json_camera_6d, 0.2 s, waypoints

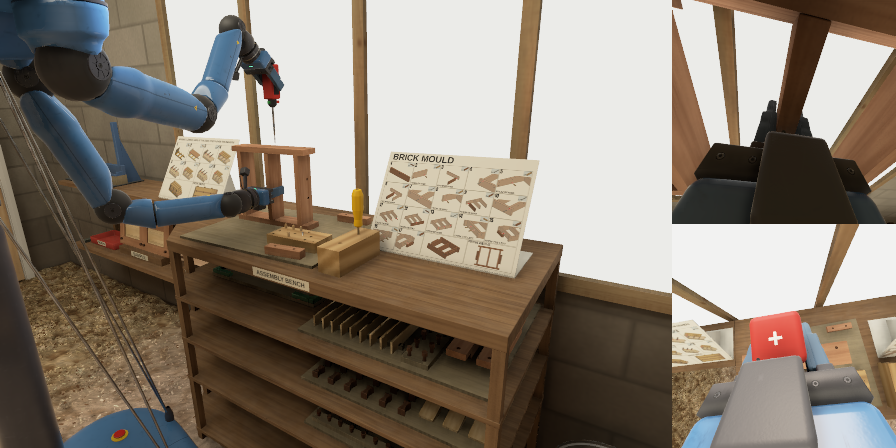R -205 -453 1417, 42 48 77, 83 15 -54, 46. L -205 -119 1512, 55 -27 79, -84 -14 53, 22. Base. Camera 455, -3 -95 -30
{"right": {"position": [-0.205, -0.453, 1.417], "rotation": [0.376, -0.866, 0.331, 0.828, 0.154, -0.540], "gripper": 0.046}, "left": {"position": [-0.205, -0.119, 1.512], "rotation": [0.034, 0.953, 0.300, -0.836, -0.138, 0.532], "gripper": 0.022}, "base": [0.000, 0.000, 0.000]}

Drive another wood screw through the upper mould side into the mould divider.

{"right": {"position": [-0.208, -0.449, 1.418], "rotation": [0.376, -0.866, 0.330, 0.828, 0.153, -0.540], "gripper": 0.037}, "left": {"position": [-0.205, -0.119, 1.513], "rotation": [0.032, 0.953, 0.301, -0.839, -0.139, 0.527], "gripper": 0.000}, "base": [0.000, 0.000, 0.000]}
